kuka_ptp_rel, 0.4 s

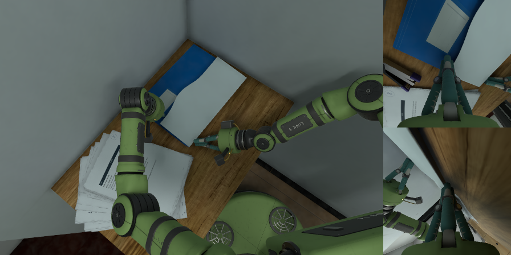R joints 75 -2 -134 82 -41 -25 -136, 433 199 765, 30 82 -49, -17 -46 -87, 2. L joints 36 39 -29 76 57 -82 22, 556 303 786, 20 -22 -96, 15 -96 25, 2. Torso joints 715. Camera 190 265 1589, 34 -6 -94, -22 -98 -1

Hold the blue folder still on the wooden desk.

R: PTP_REL {A1 -0.09, A2 -0.04, A3 0.08, A4 -0.24, A5 -0.10, A6 0.20, A7 0.10}
R: GRIP(0.3)
L: PTP_REL {A1 0.80, A2 1.76, A3 1.27, A4 5.75, A5 1.61, A6 -4.54, A7 3.66}
L: GRIP(0.1)
